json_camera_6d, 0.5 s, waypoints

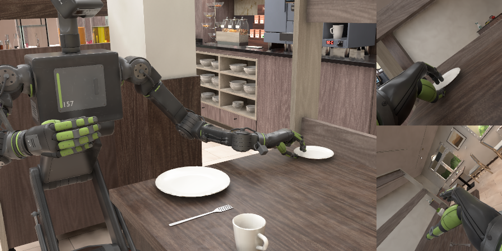R -228 -9 924, 87 -29 39, 43 7 -90, 96, tips 15 -12 123, 21 106 124, 4 106 125, -13 107 122, -28 104 102. L 394 96 1465, 71 60 36, -65 76 1, 17, tips 15 -33 124, 23 -65 126, 6 -65 125, -10 -40 66, -22 -39 59. Camera 524, -3 -96 -27
{"right": {"position": [-0.228, -0.009, 0.924], "rotation": [-0.236, -0.955, -0.181, 0.425, 0.066, -0.903], "gripper": 0.096, "thumb": [0.015, -0.012, 0.123], "index": [0.021, 0.106, 0.124], "middle": [0.004, 0.106, 0.125], "ring": [-0.013, 0.107, 0.122], "little": [-0.028, 0.104, 0.102]}, "left": {"position": [0.394, 0.096, 1.465], "rotation": [0.268, 0.247, -0.931, -0.651, 0.759, 0.014], "gripper": 0.017, "thumb": [0.015, -0.033, 0.124], "index": [0.023, -0.065, 0.126], "middle": [0.006, -0.065, 0.125], "ring": [-0.010, -0.040, 0.066], "little": [-0.022, -0.039, 0.059]}}

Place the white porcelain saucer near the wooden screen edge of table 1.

{"right": {"position": [-0.227, -0.009, 0.924], "rotation": [-0.236, -0.955, -0.181, 0.425, 0.066, -0.903], "gripper": 0.096, "thumb": [0.015, -0.012, 0.123], "index": [0.021, 0.106, 0.124], "middle": [0.004, 0.106, 0.125], "ring": [-0.013, 0.107, 0.122], "little": [-0.028, 0.104, 0.102]}, "left": {"position": [0.395, 0.097, 1.467], "rotation": [0.270, 0.253, -0.929, -0.657, 0.754, 0.014], "gripper": 0.012, "thumb": [0.015, -0.030, 0.125], "index": [0.023, -0.056, 0.126], "middle": [0.006, -0.056, 0.126], "ring": [-0.010, -0.040, 0.066], "little": [-0.021, -0.039, 0.059]}}
